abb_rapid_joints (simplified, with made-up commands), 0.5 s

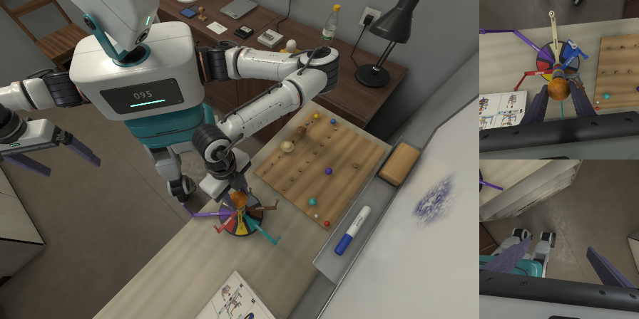R joints 128 61 -88 128 -53 105 -107, 283 -234 275, 0 0 -100, 0 -100 0, 128. L joints 115 44 -103 113 97 -91 106, 442 205 179, 16 13 -98, -63 78 0, 46. Torso joints 367. Base. Camera 636 200 785, -47 5 -88, 19 98 -5
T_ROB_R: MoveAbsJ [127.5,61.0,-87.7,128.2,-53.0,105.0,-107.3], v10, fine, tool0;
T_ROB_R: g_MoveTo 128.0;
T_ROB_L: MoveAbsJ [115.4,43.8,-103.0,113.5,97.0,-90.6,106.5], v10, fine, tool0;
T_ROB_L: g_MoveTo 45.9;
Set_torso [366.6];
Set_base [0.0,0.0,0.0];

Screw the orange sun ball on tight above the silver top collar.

T_ROB_R: MoveAbsJ [127.5,60.9,-87.8,128.2,-53.0,105.0,-107.3], v10, fine, tool0;
T_ROB_L: MoveAbsJ [112.4,52.8,-99.1,117.1,96.4,-84.6,53.9], v80, fine, tool0;
T_ROB_L: g_MoveTo 36.6;
